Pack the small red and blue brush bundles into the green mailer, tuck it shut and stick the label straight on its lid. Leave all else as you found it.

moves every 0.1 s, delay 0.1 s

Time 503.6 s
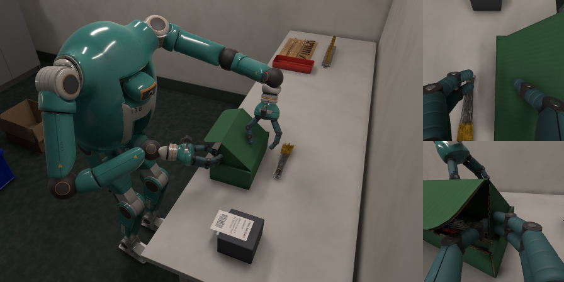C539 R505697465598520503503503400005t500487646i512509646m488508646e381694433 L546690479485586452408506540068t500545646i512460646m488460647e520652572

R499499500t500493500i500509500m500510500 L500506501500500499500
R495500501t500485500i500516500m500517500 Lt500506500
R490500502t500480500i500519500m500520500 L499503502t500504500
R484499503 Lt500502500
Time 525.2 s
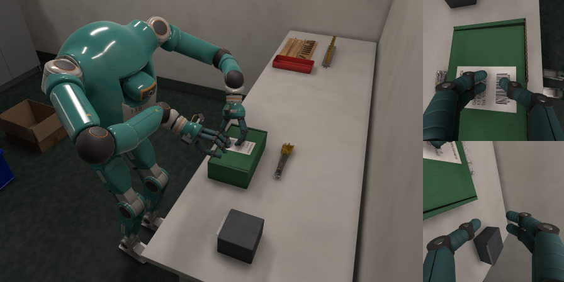C539 R507680455583547470537413466040t500471646i512528647m488528647e427632408 L521698492498584446410522538019t500518644i512482647m488481647e513663597

Lm500501499
Lt500504502
hold
R500501500 Lt500505503
hold
L502506500t500506503
hold
Lt500506502
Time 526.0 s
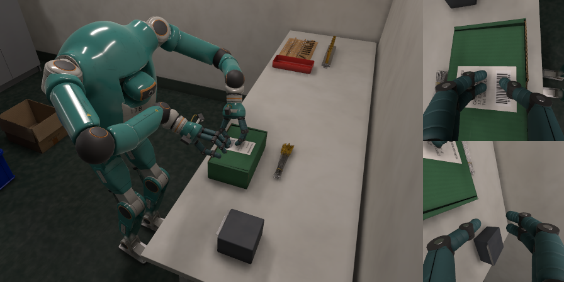C539 R507680455583547470537413466040t500471646i512528647m488528647e427632408 L521698492498584446410522538019t500518645i512482647m488482646e513663597

L502503500t500514502i500493500m500493500
L502497500t500521501i500488500m500488500
L503488503501499499500t500523500
L507476508500497499500t500518499
L513469514500495499500t500501499
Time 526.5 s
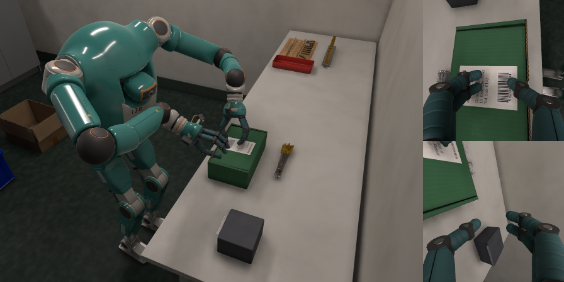C539 R507680455583547470537413466040t500471646i512528647m488528647e427632408 L523693494500584446410523536052t500540646i512471647m488471647e514660598

L518469519500494500500t500493500
L521471522500493500500t500491500e502484516
L522473523500492500500
L519478520500493500500
